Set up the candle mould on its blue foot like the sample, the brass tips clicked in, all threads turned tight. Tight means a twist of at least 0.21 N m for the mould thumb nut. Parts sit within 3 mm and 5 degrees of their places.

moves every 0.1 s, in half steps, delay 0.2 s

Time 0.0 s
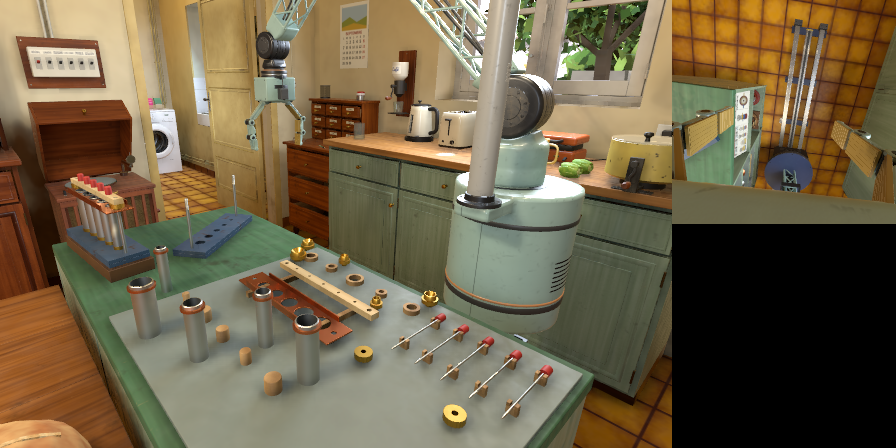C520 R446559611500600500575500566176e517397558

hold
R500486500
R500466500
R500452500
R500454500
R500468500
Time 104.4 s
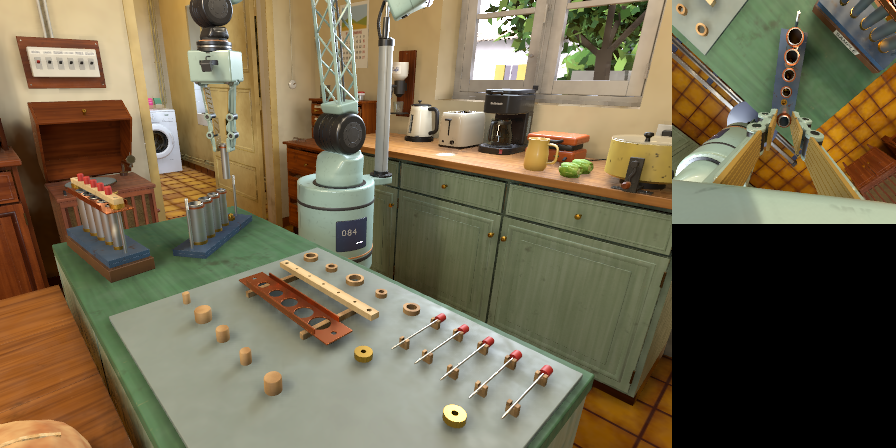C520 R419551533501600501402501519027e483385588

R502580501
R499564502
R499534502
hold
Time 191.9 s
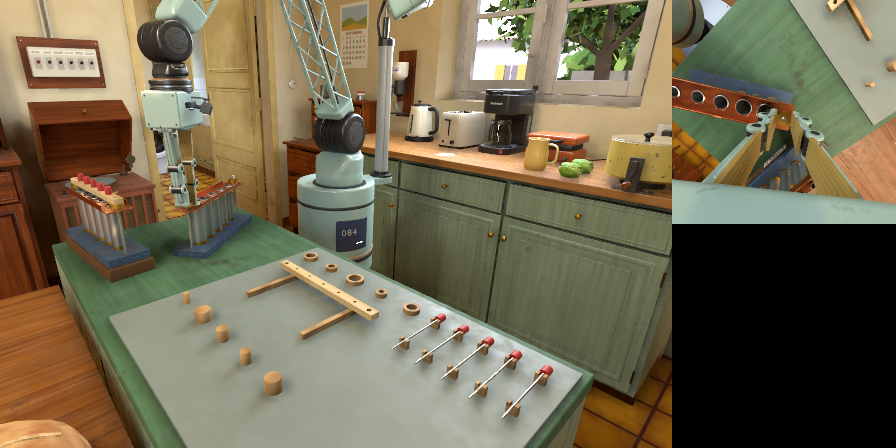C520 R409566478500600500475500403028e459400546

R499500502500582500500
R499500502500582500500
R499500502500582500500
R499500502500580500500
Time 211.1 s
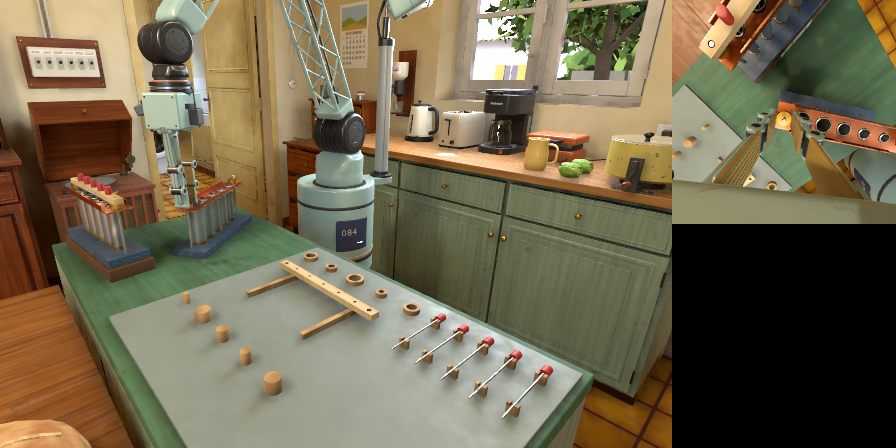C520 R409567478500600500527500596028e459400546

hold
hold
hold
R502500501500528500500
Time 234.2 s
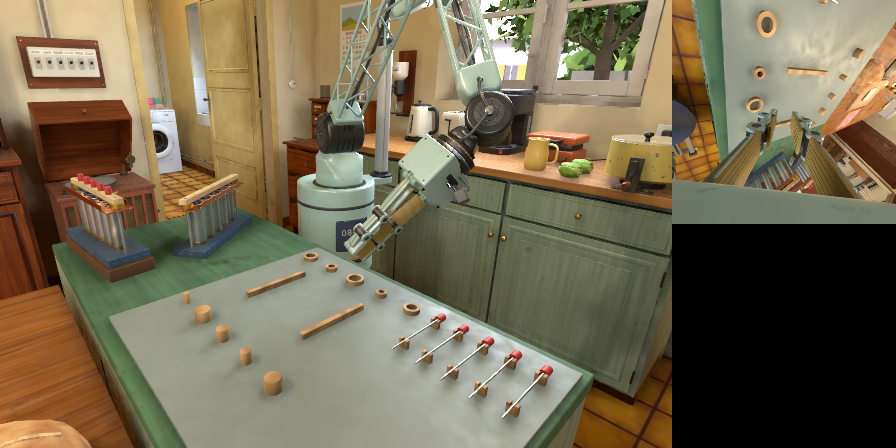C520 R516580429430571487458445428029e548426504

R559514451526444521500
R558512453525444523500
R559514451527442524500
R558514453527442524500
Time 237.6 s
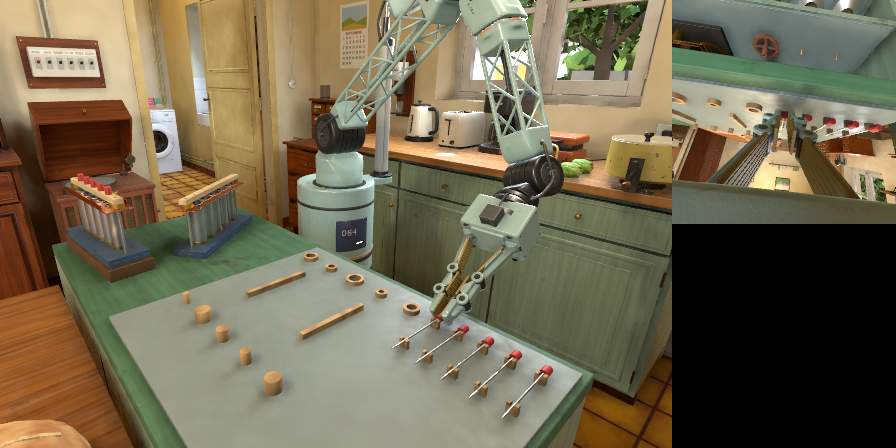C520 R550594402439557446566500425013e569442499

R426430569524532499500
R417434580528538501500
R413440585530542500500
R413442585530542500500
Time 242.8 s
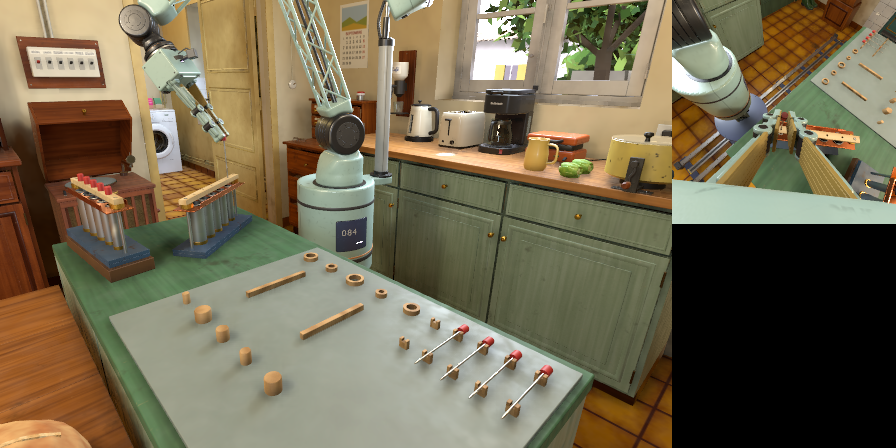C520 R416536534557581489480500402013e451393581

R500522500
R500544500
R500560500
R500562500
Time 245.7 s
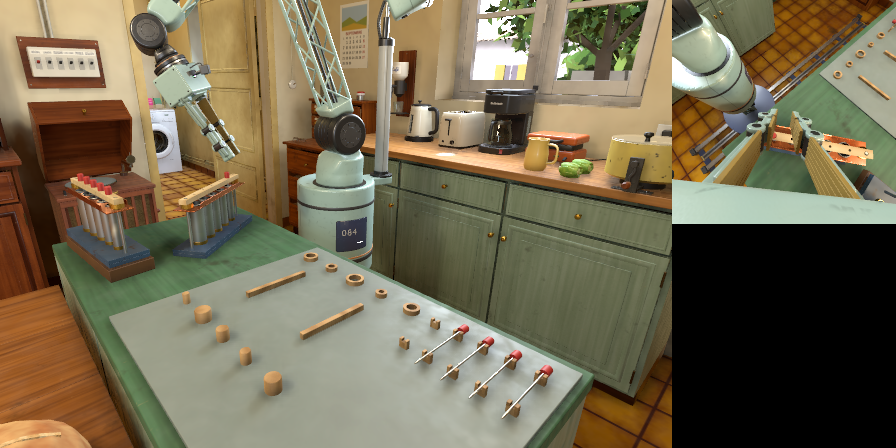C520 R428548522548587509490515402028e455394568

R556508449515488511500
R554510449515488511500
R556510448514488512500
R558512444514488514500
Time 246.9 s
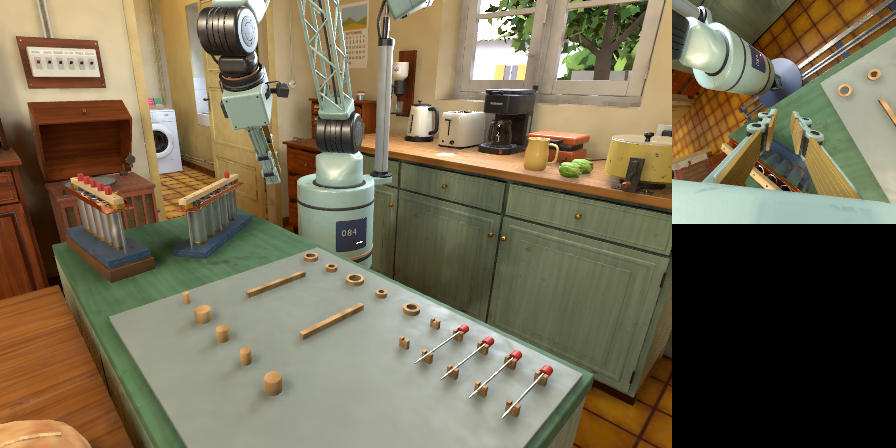C520 R463555487508588547507546412028e483402531

R568520431501482524500
R570520429499482523500
R574522427496480526500
R579522424493478527500
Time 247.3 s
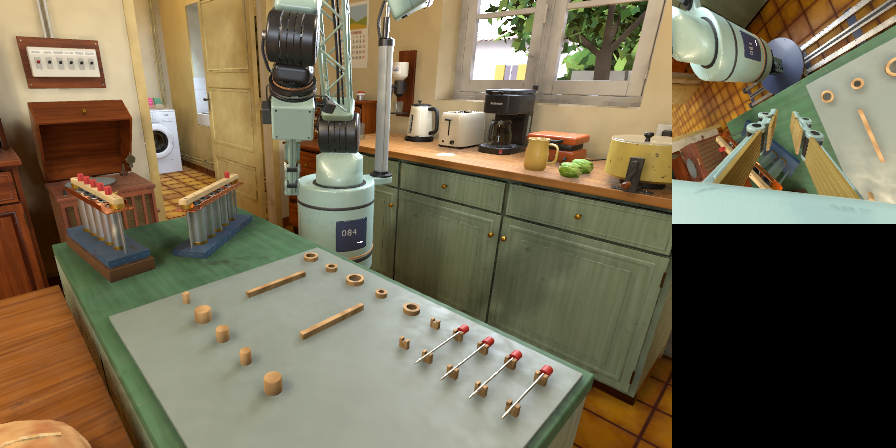C520 R477559473485586548509550414028e498407518

R581524419489476528500
R583526415487476527500
R588530413482474527500
R589532411479472526500
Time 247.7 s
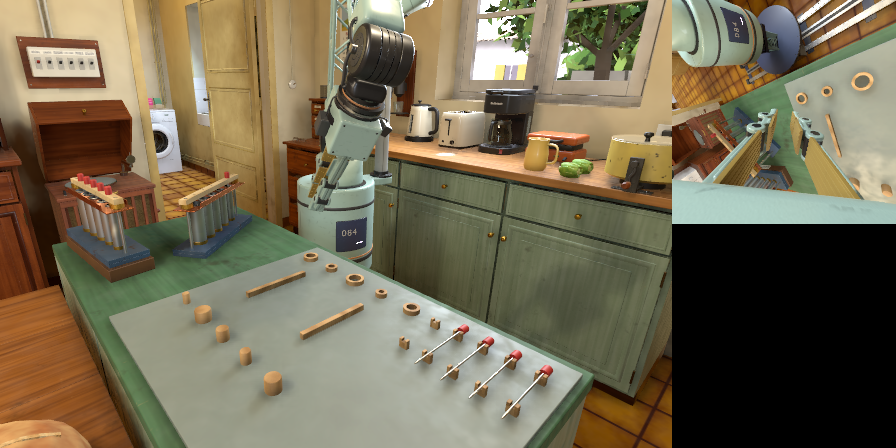C520 R494563457460582540513549414028e518415508

R589530411476470522500
R587532410474468522500
R589534411471468518500
R589534411469466513500
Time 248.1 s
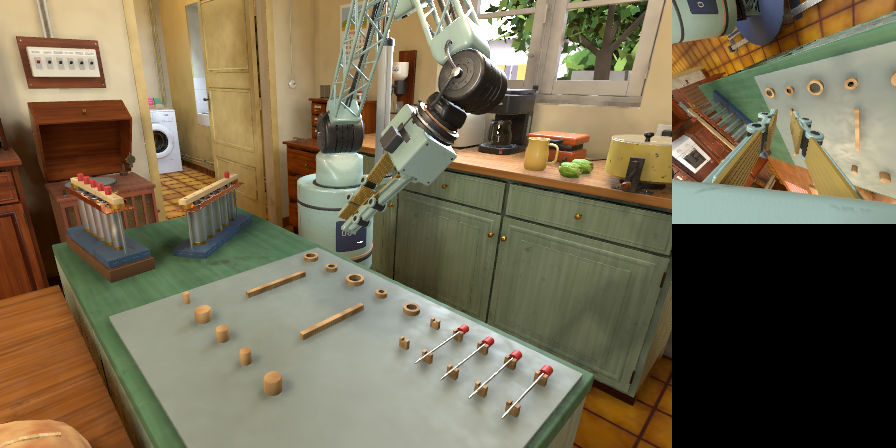C520 R513570438439577520522540411028e540425502

R588534409468466510500
R588536409466466508500
R589538409465464505500
R589536411464462503500
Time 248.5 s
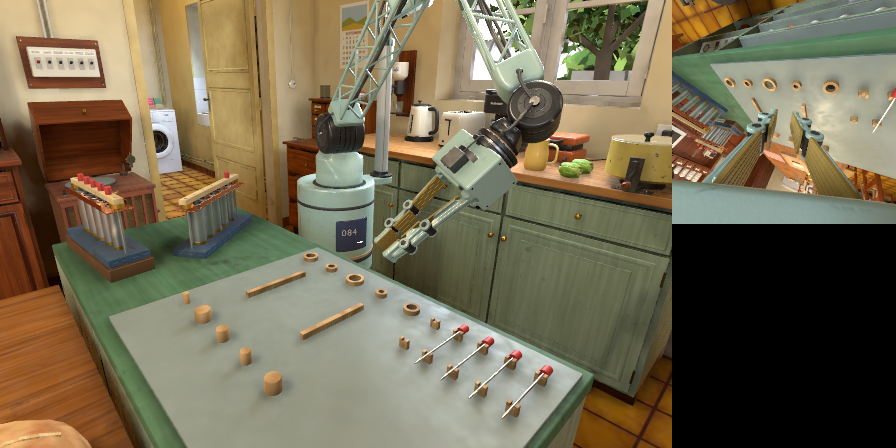C520 R532577419429570490538525411028e557433500

R585536414465462501500
R579538420470464500500
R558538439477472499500
R535536463484480498500
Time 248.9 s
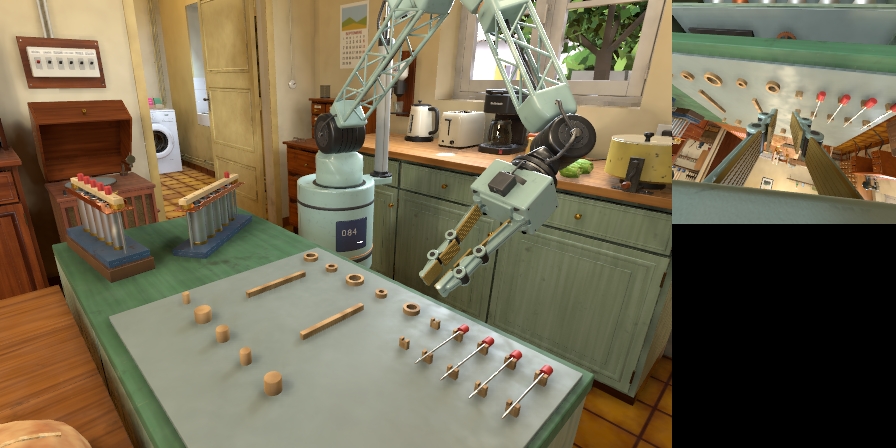C520 R551585400433562459557508419028e569442498

R513522484
hold
R496498498
hold
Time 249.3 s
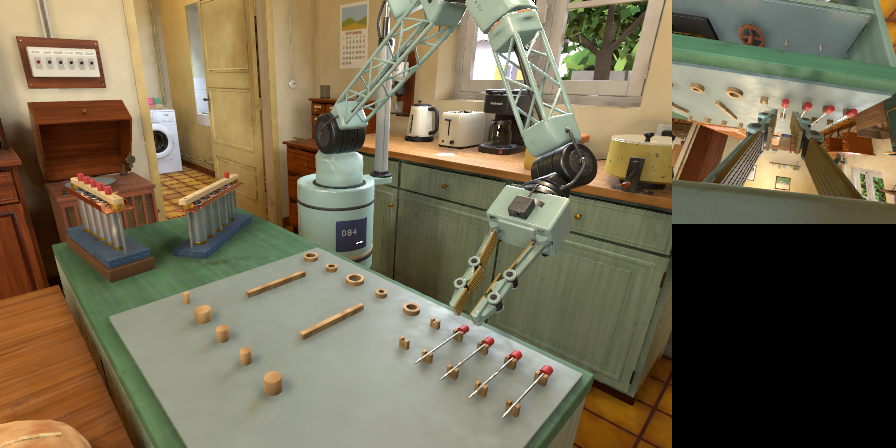C520 R558591393438557446566501425028e573446497

R496504498
R496516500
R496528500
R497534501
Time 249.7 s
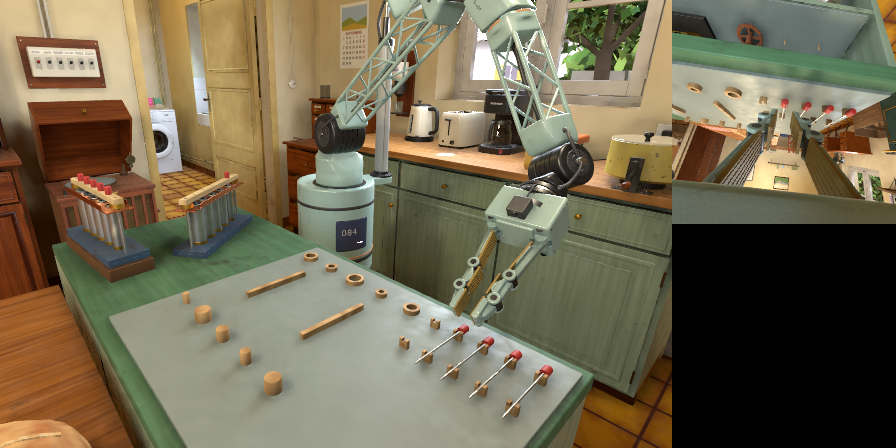C520 R558591393439558446566500425028e572446496

R497528501499500502500
R500516500
hold
hold
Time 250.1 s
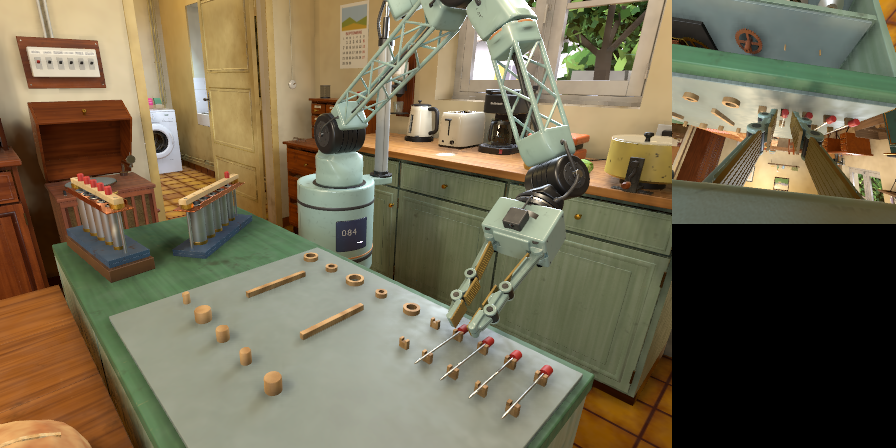C520 R557597393438557446566500425028e574450494

R500500500501500498479
hold
hold
hold
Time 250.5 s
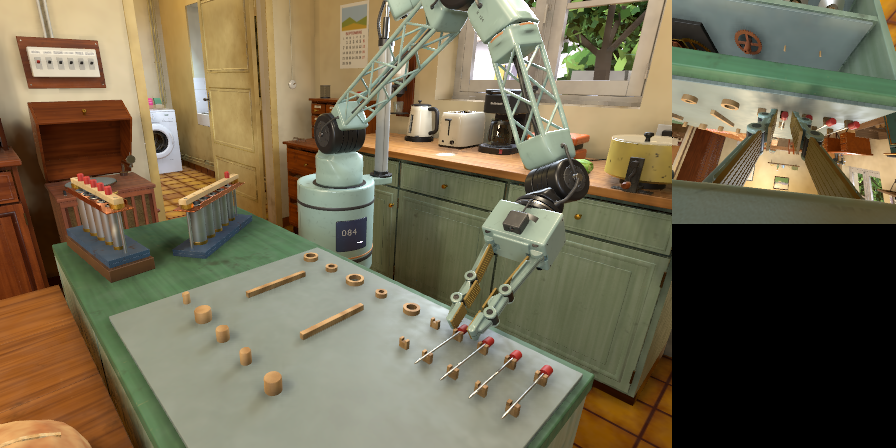C520 R557597393439557446566500425028e574450494

hold
hold
hold
hold
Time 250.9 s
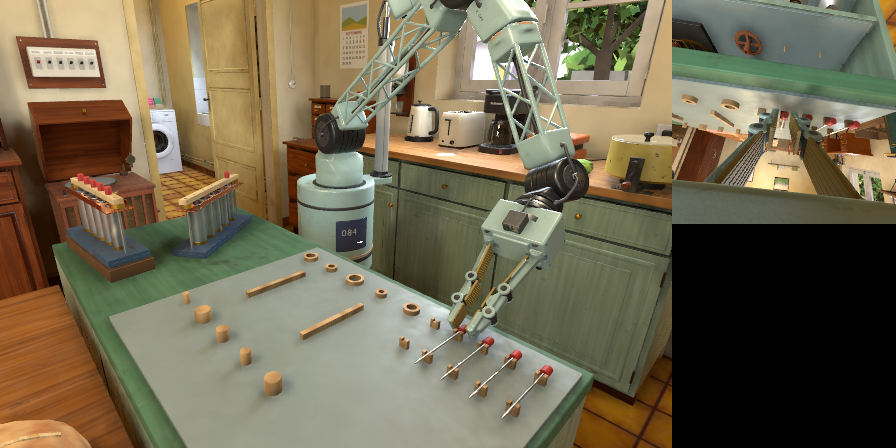C520 R557597393439558446566500425013e574450494

hold
hold
R500476500
R496450505500502500500
R471432527509512499500
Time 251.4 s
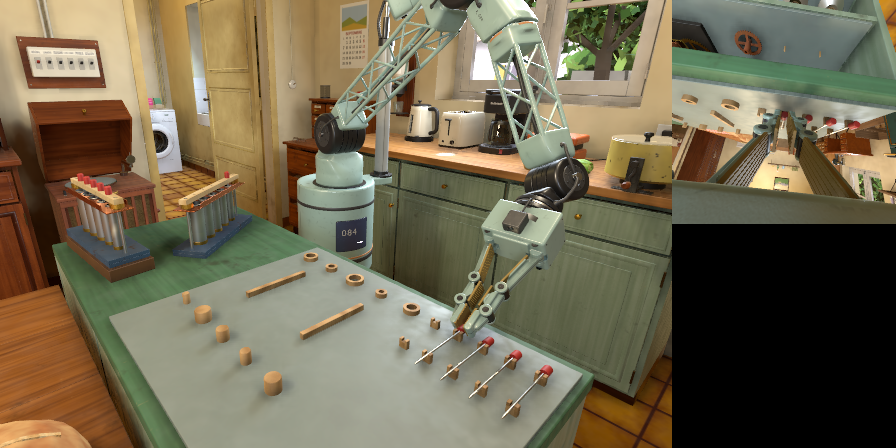C520 R557597393439558446566500425012e573449494

R443432550518522499500
R419438570525532497500
R407446583529540497500
R404452586531542498500
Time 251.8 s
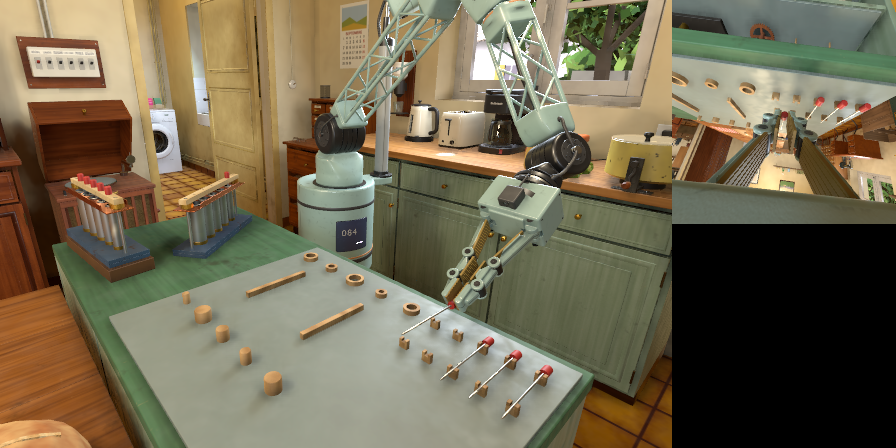C520 R549583400435562456559505420012e564437501

R402452585531542498500
R402452585533540494500
R403454588532540491500
R403454588529538486500
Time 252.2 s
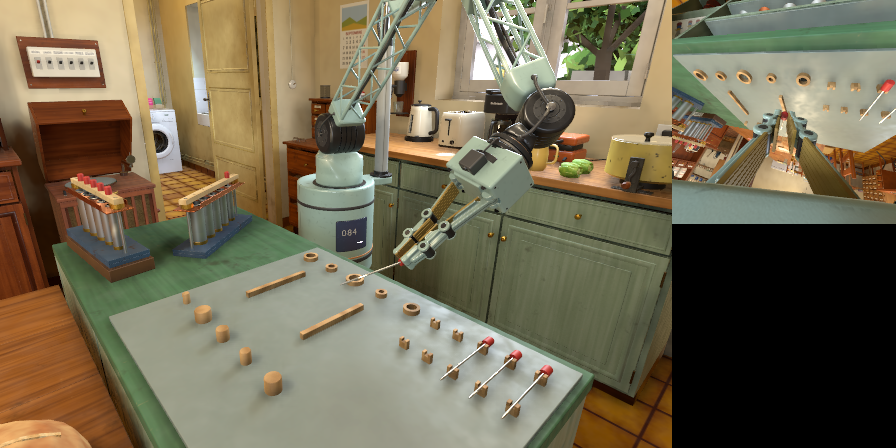C520 R529573418430570487537520409012e550427503

R403454588528536484500
R401456587526536478500
R403458588525534476500
R404458586524532473500
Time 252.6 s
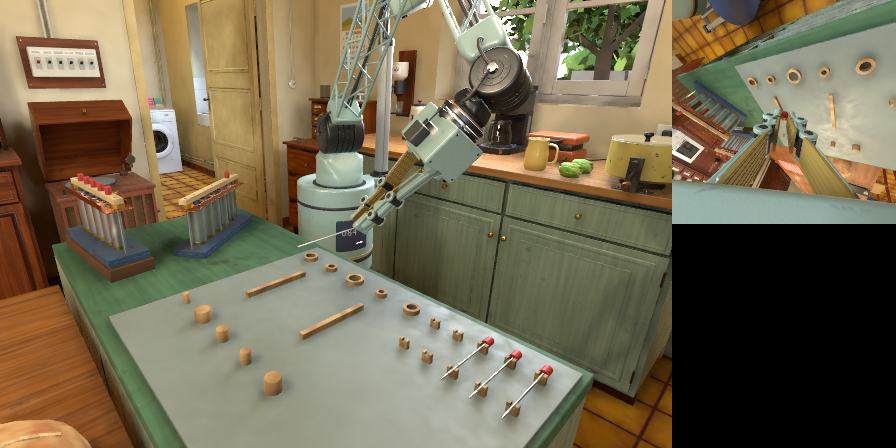C520 R509563437439578517518534408012e531418507

R407460585520532472500
R411464580514528471500
R413466579511526472500
R417466576507524473500
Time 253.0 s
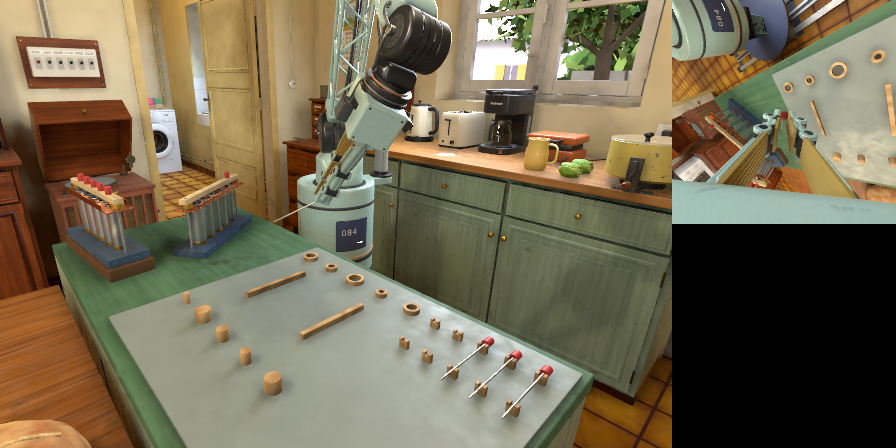C520 R490554454463584539506544411012e509409515

R421470571505522472500
R424470568503520473500
R426474563500518474500
R431476562497516475500
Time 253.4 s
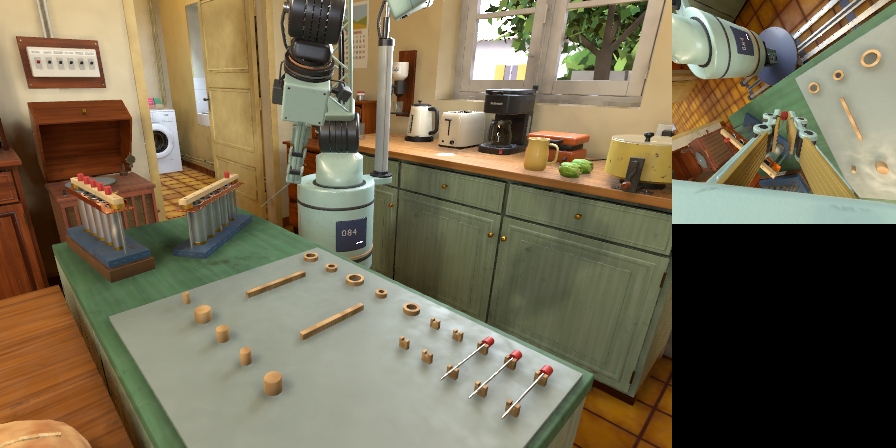C520 R473547470488588546501546411012e491402528

R432476561495514476500
R434476559492514477500
R435478558491514479500
R435478558491514481500
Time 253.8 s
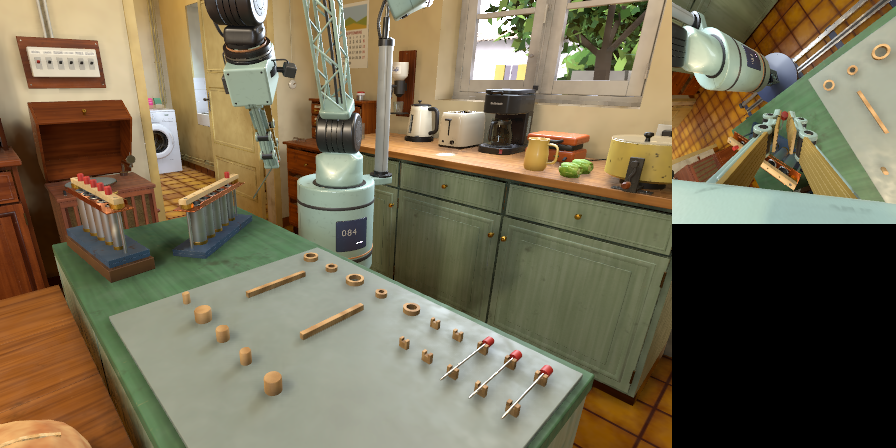C520 R456542484514590540499541409012e478397541

R436480556488512482500
R438480555485510483500
R439482553485510485500
R439482553485510485500
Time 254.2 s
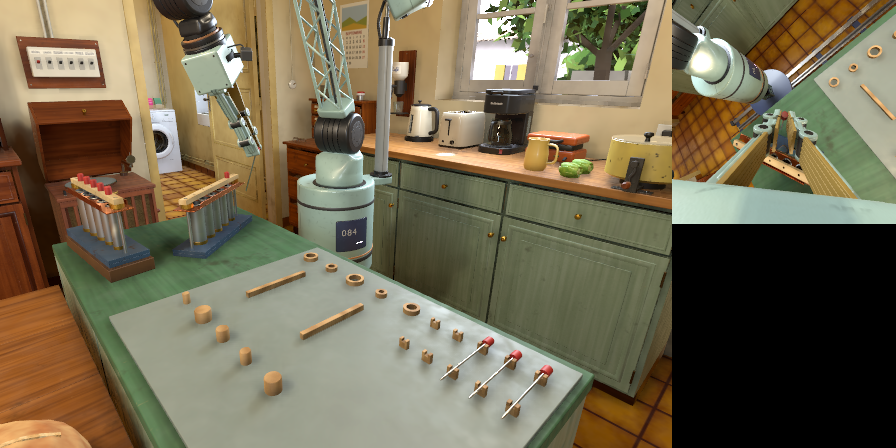C520 R443537496532590528495531405012e469394554

R439482553484510487500
R440484551484510487500
R442484552482510486500
R442484552481510488500
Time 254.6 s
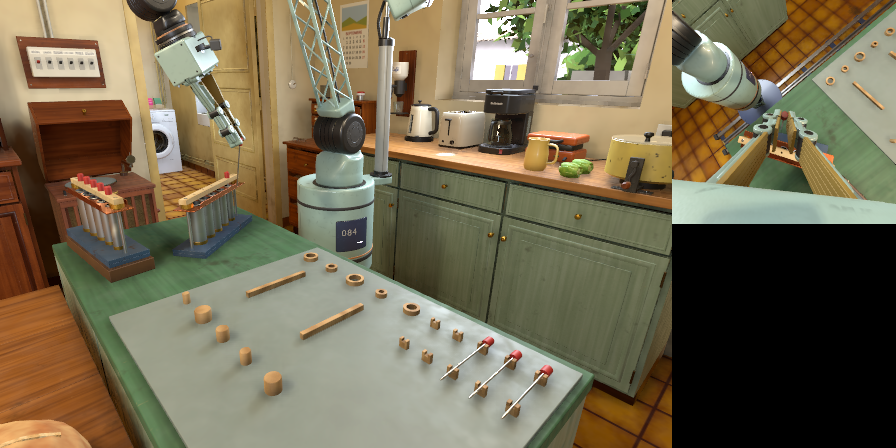C520 R430533508544589512490519402012e462392566

R442484552481510488500
R445488549481510488500
R450498542483508489500
R465504531489506491500
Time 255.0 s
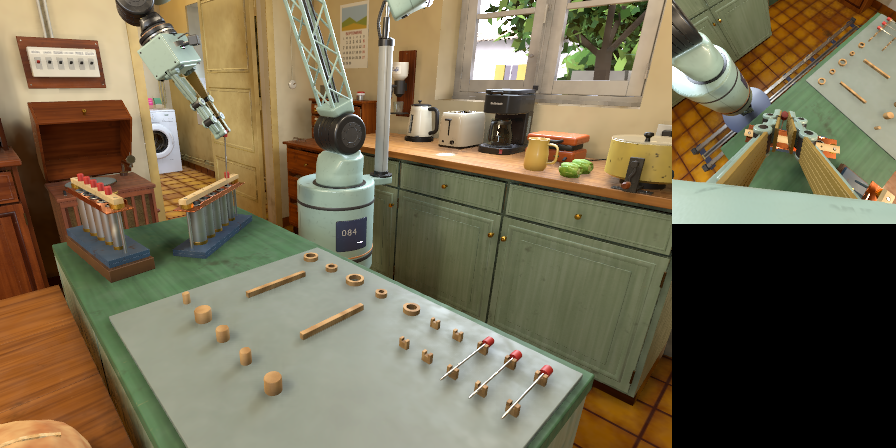C520 R419530517552585496484506401012e455392575

R483504515
hold
hold
hold
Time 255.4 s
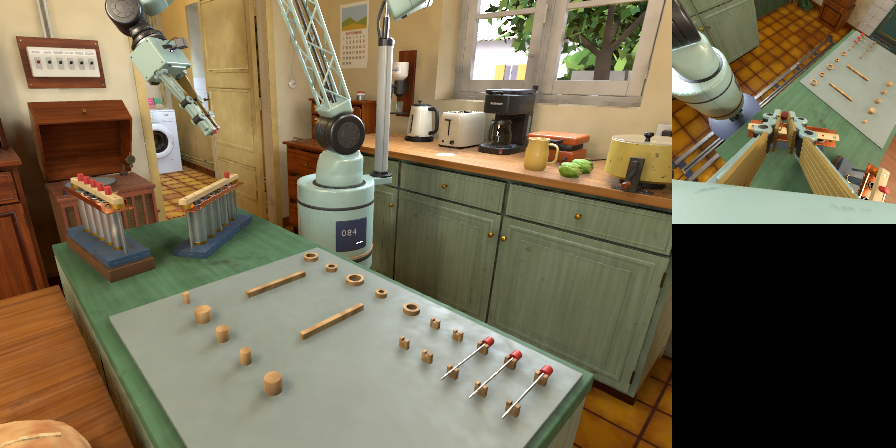C520 R413530523557581487480499402012e450393578

hold
R501508498
R503516499
R503520499
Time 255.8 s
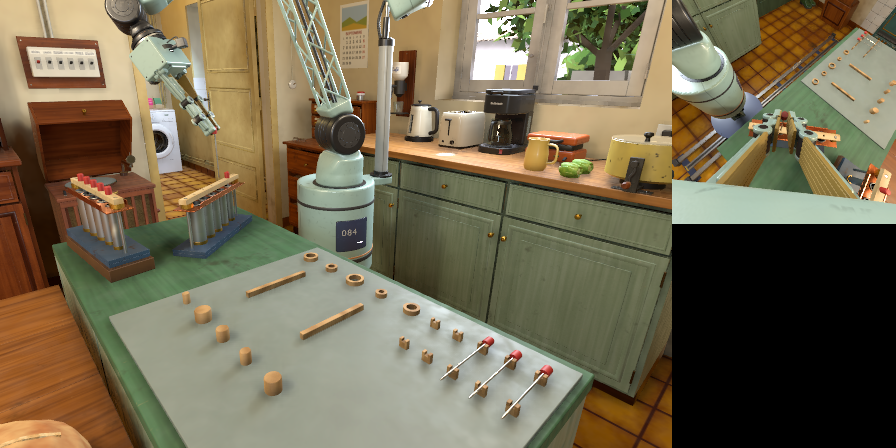C520 R413530523556582489481500402012e450393577

R500520500
R498520499
R499518502
R500510500
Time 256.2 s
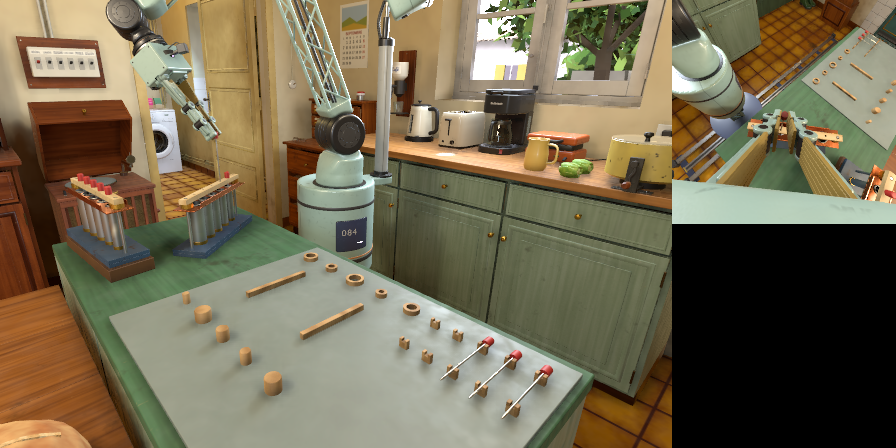C520 R413535522557581489481500402012e448395576

R500504500
hold
hold
R500520500
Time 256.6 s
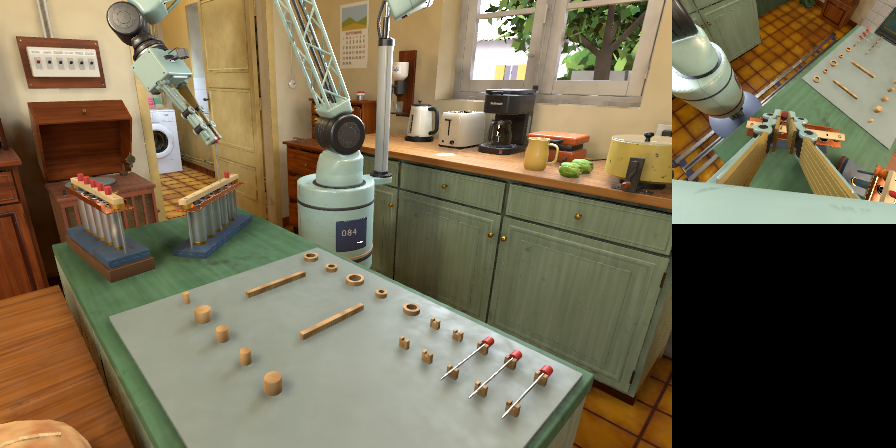C520 R413537522557582489481500402012e447395576

R500542500
R500558500
R500560500
R500560500
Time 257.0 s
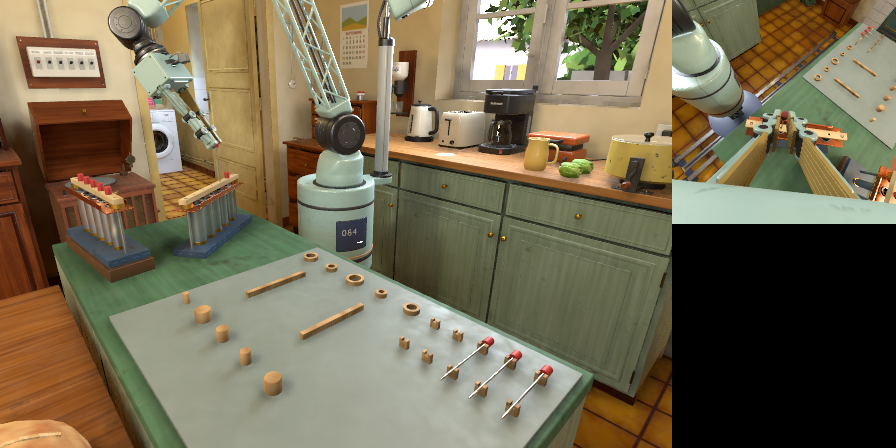C520 R413543522557581489481500402012e443397573

R500560500
R498554499
R498546499
R500534500
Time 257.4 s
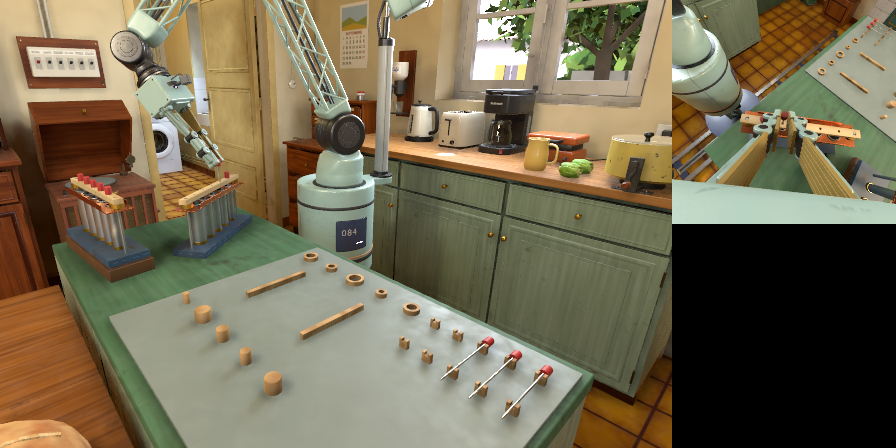C520 R413556522558581489481500402012e435401569

R500524500
R500512500
hold
hold
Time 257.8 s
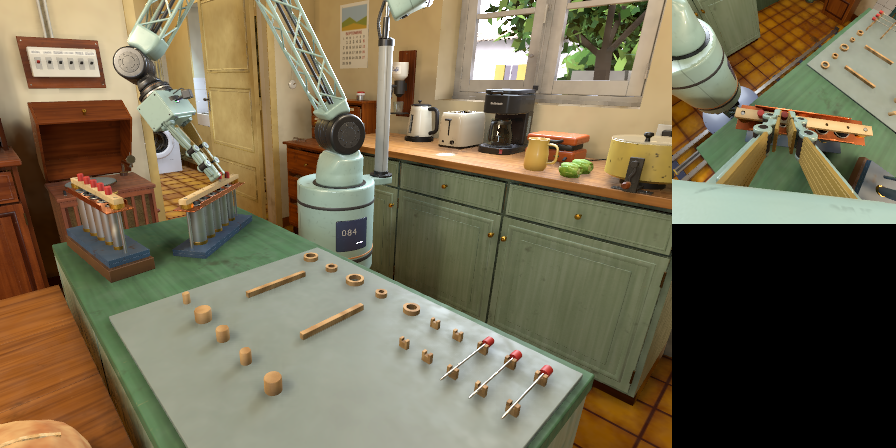C520 R413562522557581489481500402012e432403567

hold
hold
R500500500500500500510
hold
hold
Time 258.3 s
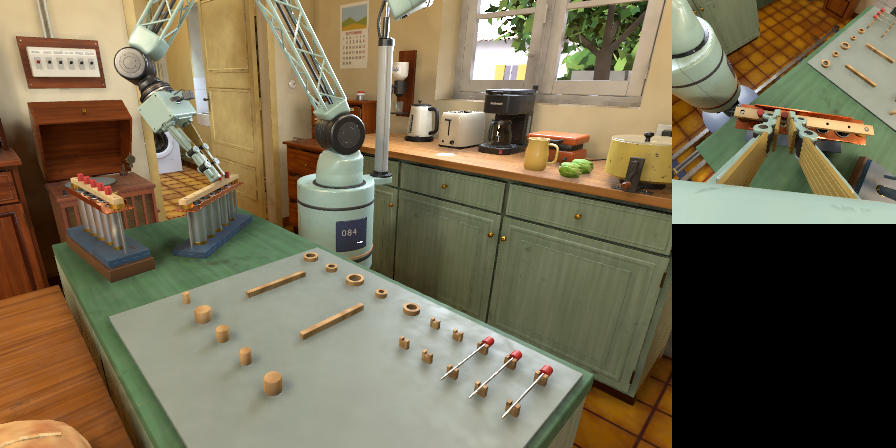C520 R413563522556582489480500402012e432403568

hold
hold
hold
R500476500
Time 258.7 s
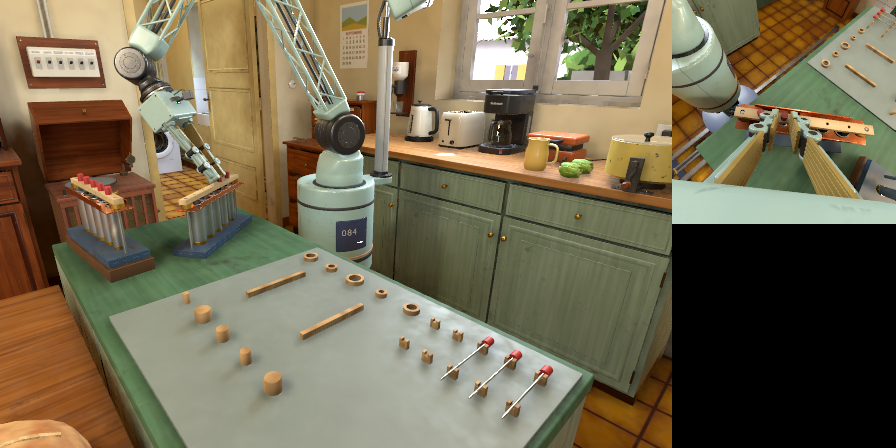C520 R413563522556582489480500402023e432403568

R503450497502500501505
R522430483507496505500
R544434462514490508500
R560462449520486510500
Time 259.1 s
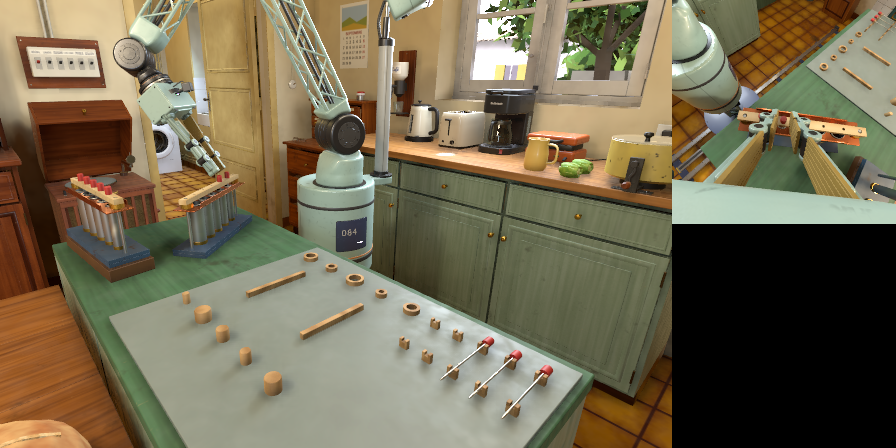C520 R416552520554584492482502402028e440399570

R562498445521486511500
R562516444520486510500
R562518444517486511500
R562518444517486511500
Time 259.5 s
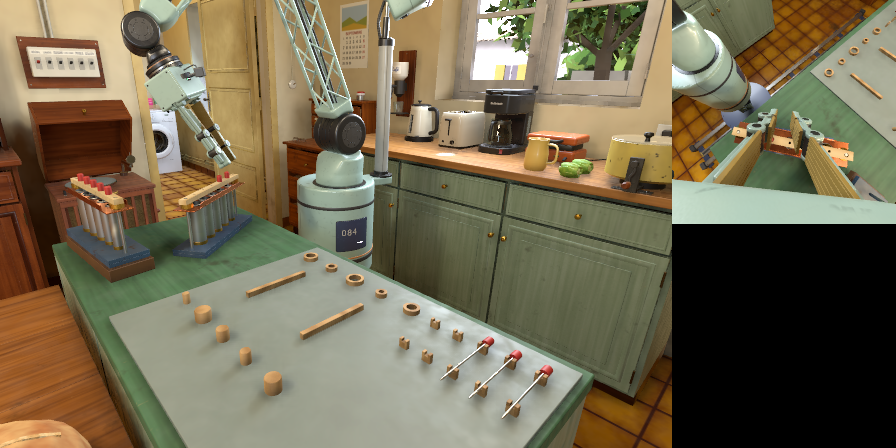C520 R427550510547588509490515402028e453397561

R564518444517486511500
R564518444514486512500
R564516444514486514500
R565518442513488516500
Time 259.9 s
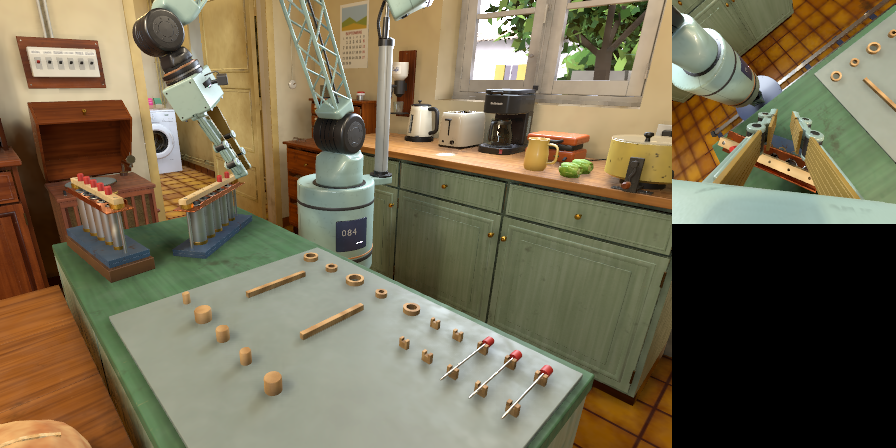C520 R441554498536590526499528404028e461399547

R565520442510488517500
R565518442508486516500
R566516441508486518500
R569520438507486520500
